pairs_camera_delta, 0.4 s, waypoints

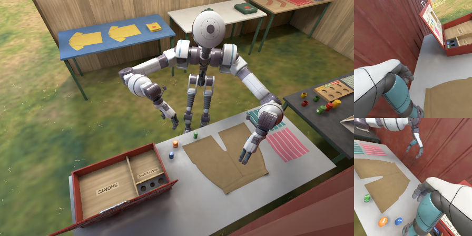R -53 25 1254, -1 62 79, 73 54 -42, 85, tips 22 6 153, 30 111 154, 6 110 154. L 417 217 1128, 0 61 79, 52 -67 52, 86, tips 22 -4 154, 30 -111 155, 6 -110 154. Base. Camera 1369, 0 -62 -78

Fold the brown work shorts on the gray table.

R: position x=+46 y=+25 z=+32 rotation rx=+0.5 ry=-10.7 rz=-13.7 grip=-11 thumb thumb_x=+0 thumb_y=+6 thumb_z=+0 index index_x=+0 index_y=-7 index_z=+0 middle middle_x=+0 middle_y=-6 middle_z=+0 | L: position x=-20 y=+55 z=+8 rotation rx=-0.6 ry=+4.1 rz=+5.6 grip=-10 thumb thumb_x=+0 thumb_y=-5 thumb_z=+0 index index_x=+0 index_y=+6 index_z=+0 middle middle_x=+0 middle_y=+6 middle_z=+0 | base forward=+0 left=+0 turn_left=+0.0
